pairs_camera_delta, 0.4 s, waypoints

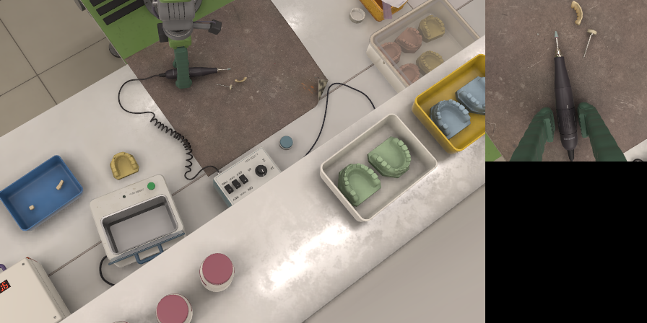R -161 -240 1471, -6 31 95, 16 94 -29, 37. Camera 1356, 6 -31 -95

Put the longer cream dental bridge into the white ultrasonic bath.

position x=+7 y=-11 z=-35 rotation rx=-0.3 ry=+0.6 rz=+1.9 grip=+7
